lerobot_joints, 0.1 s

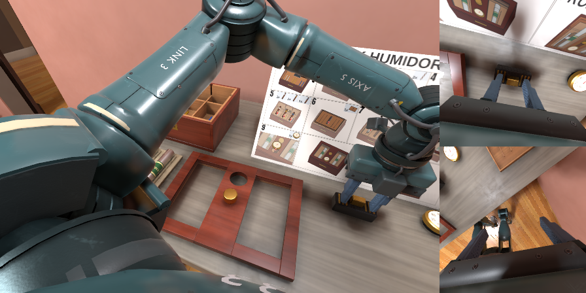R joints -5 121 35 124 -49 93 -133, 299 -280 233, 1 0 -100, 0 -100 0, 110. L joints 109 14 -113 91 -71 72 92, 458 25 41, 1 0 -100, 38 -93 0, 42. Torso joints 267. Base. Head 45 42. Camera 88 59 402, 53 53 -67, 71 -71 0
{"right_j1.pos": -5.2, "right_j2.pos": 121.1, "right_j3.pos": 35.4, "right_j4.pos": 124.2, "right_j5.pos": -48.9, "right_j6.pos": 92.9, "right_j7.pos": -133.1, "right_grip.pos": 100, "left_j1.pos": 109.3, "left_j2.pos": 14.4, "left_j3.pos": -113.4, "left_j4.pos": 91.4, "left_j5.pos": -71.2, "left_j6.pos": 72.0, "left_j7.pos": 92.5, "left_grip.pos": 39, "t1.pos": 267.1, "forward.pos": 0.0, "left.pos": 0.0, "turn_left.pos": 0.0, "pan.pos": 45.0, "tilt.pos": 42.0}

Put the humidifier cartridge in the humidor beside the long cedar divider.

{"right_j1.pos": -5.2, "right_j2.pos": 121.1, "right_j3.pos": 35.4, "right_j4.pos": 124.2, "right_j5.pos": -48.9, "right_j6.pos": 92.8, "right_j7.pos": -133.1, "right_grip.pos": 100, "left_j1.pos": 109.3, "left_j2.pos": 14.4, "left_j3.pos": -113.4, "left_j4.pos": 91.4, "left_j5.pos": -71.2, "left_j6.pos": 72.0, "left_j7.pos": 92.5, "left_grip.pos": 2, "t1.pos": 267.1, "forward.pos": 0.0, "left.pos": -0.1, "turn_left.pos": 0.0, "pan.pos": 45.0, "tilt.pos": 42.0}
